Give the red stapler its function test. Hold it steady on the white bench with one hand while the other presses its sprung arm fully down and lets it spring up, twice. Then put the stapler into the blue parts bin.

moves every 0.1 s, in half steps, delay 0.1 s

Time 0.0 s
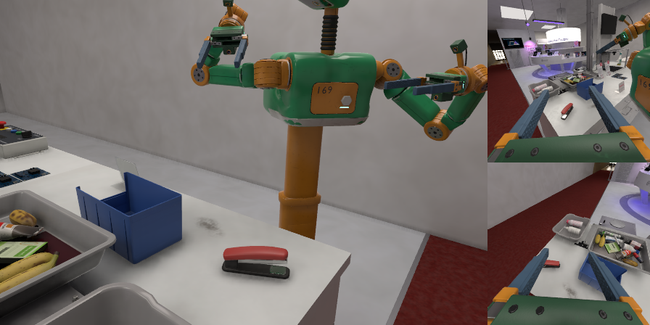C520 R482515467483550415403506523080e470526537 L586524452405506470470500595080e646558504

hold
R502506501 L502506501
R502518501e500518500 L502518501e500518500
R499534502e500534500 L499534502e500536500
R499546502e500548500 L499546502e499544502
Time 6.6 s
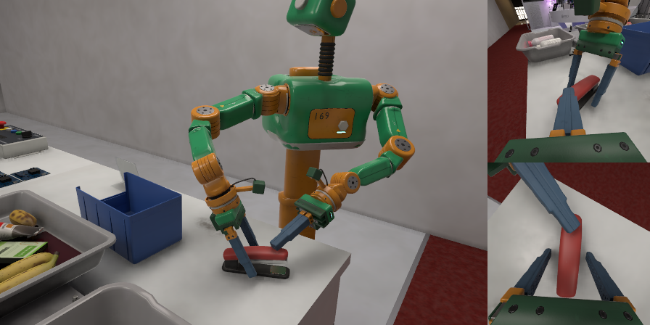C520 R505618416542591492481500402070e476550471 L514603414425539447443500582000e602570474

hold
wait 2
L504498506
L505498509
hold
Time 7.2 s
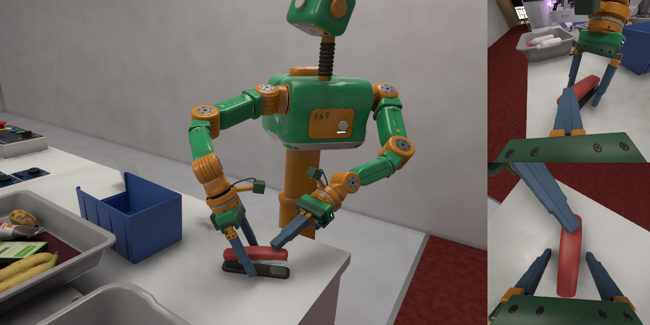C520 R505618416541591492481500402070e476550471 L514603414425539447443500582000e602570475

hold
hold
R501502503
R503506504
R504506502
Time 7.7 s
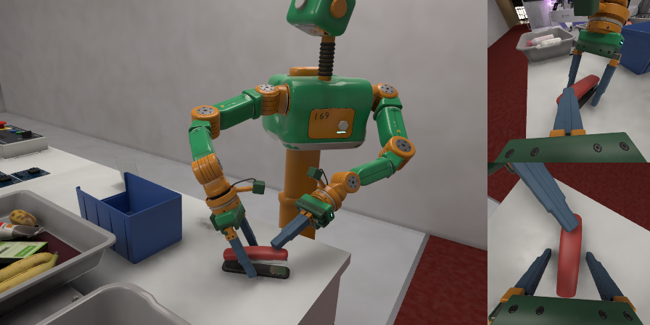C520 R505619416541591492481500402070e476550471 L514603414425539447442500582000e602570475

R504508502
R504508502
R501508503
R501508503
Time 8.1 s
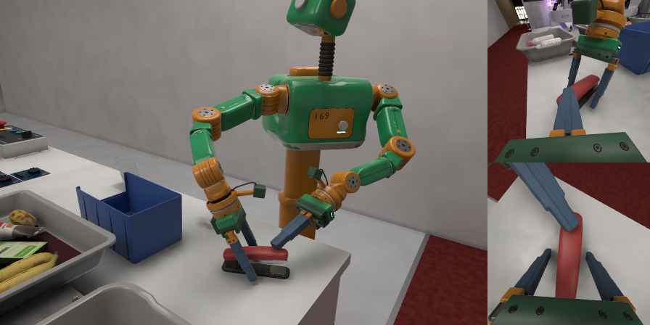C520 R506621416542591492481500402070e477551471 L514603414425539447442500582000e602570475

R503508504
R503498504
hold
hold
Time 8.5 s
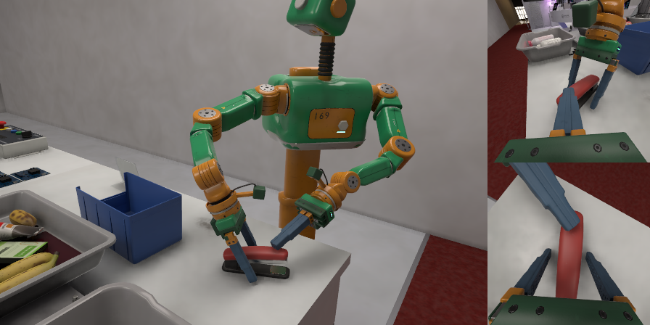C520 R506621416541591492481500402070e477552470 L514603414425539447442500582000e602570475

hold
hold
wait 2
R501496503500500500460
R503496504500500500460
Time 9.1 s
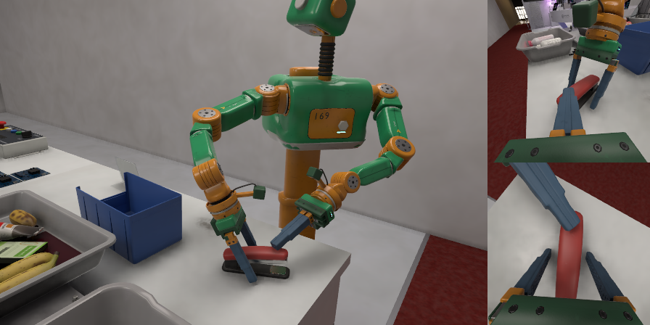C520 R506621416541591492481500402070e477552471 L514603414425539447442500582000e602570475

R503498504500500500460
R501498503500500500460
hold
hold
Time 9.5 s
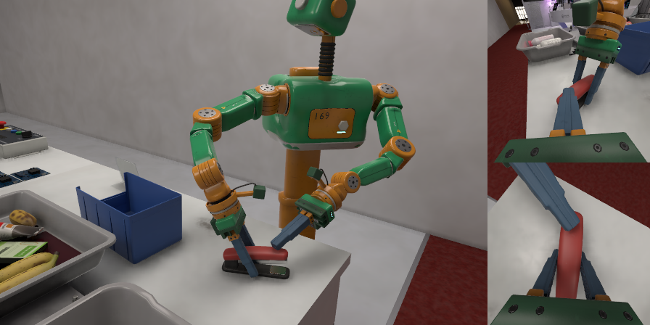C520 R506621416542591493481501402038e477552470 L515603414425539447442500582000e602570475

hold
R503498504
L503500504
L505510503
L508520502
L507524504
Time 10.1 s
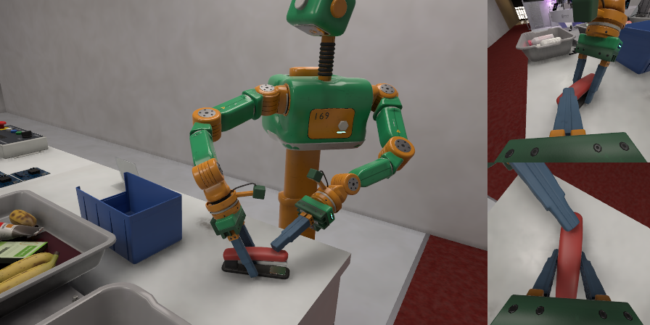C520 R506621416542591493481501402038e477552471 L515605414425539447443500582000e602571475

L505524503
L505522503
L505524504
L503526504
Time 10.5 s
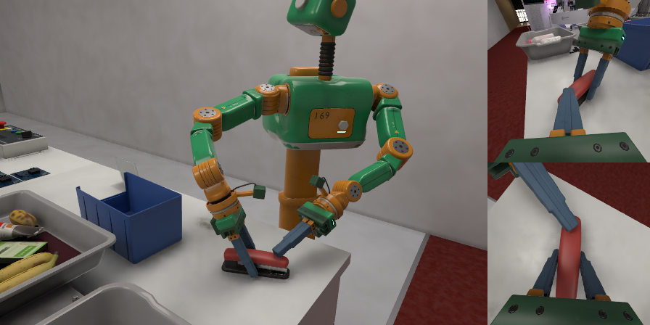C520 R506621416541591492481500402038e477552470 L516607414424537447443500582000e601572476

L503528504
hold
L501528503
hold
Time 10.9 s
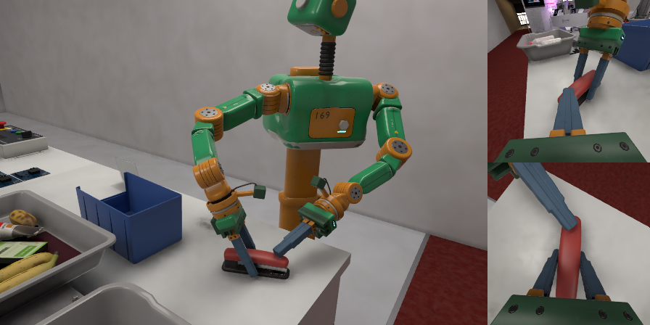C520 R506621416541591492480500402038e477552470 L516607414423535446443500582000e601572476

hold
L499512502
L496494503
L495480502
R503498504498498499500 L496470503
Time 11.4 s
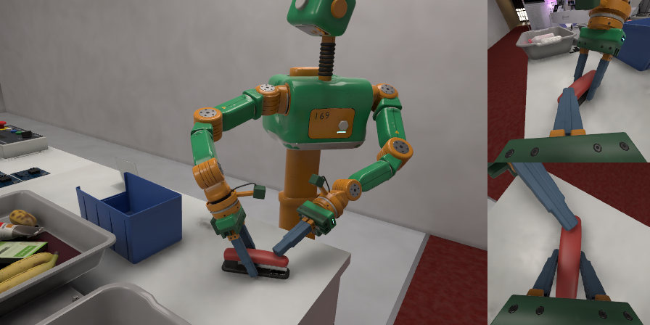C520 R506621416541591492481501402038e477552470 L515606414424538447442500582000e601572476

R503498504 L500474504
L502480505
L502486505
L502494505
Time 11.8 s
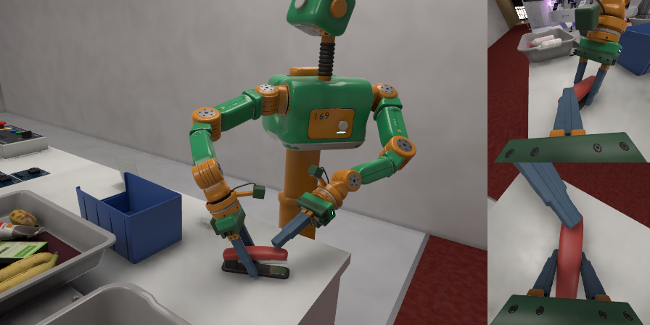C520 R506621416542591492481500402038e477552471 L515601414425539447442500582000e602570474

L502510505
L505524504
L505528503
L506526505
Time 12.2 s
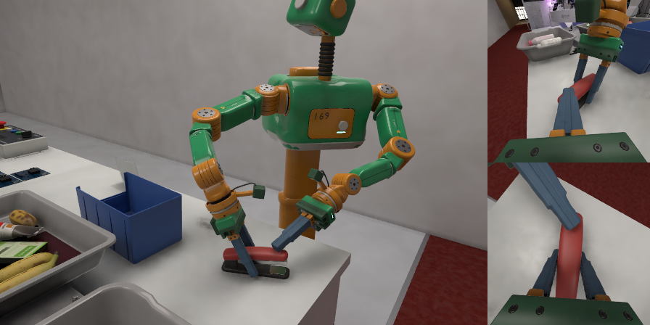C520 R506621416542591492481500402038e477552471 L515604414425539447442500582000e602571475

L506522505
L505516504
L503512504
hold
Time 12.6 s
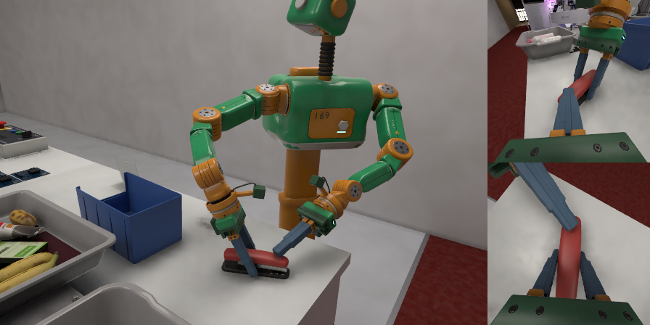C520 R506621416541591492481500402038e477552471 L516607414424538447443500582000e601572476

L501512503
hold
hold
L500504504
L500496504
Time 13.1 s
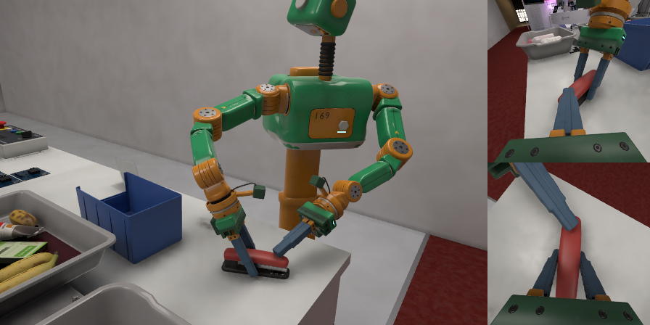C520 R506621416541591492481500402038e477552470 L516607414424537447443500582000e601572476

L502478510
L510462516501500498528
L525456530e545502500
L541456543500500500540e559506507
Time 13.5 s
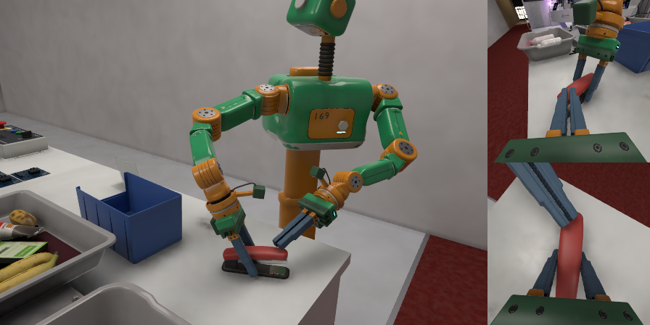C520 R506621416542591492481500402038e477552471 L517602416425539447442500582015e604572476

R501492503 L555464552500500500531e567512517
R500484504 L559472558499500502526e569512523
R488466510499506502500 L559478560
R474448516501512503500 L555482556
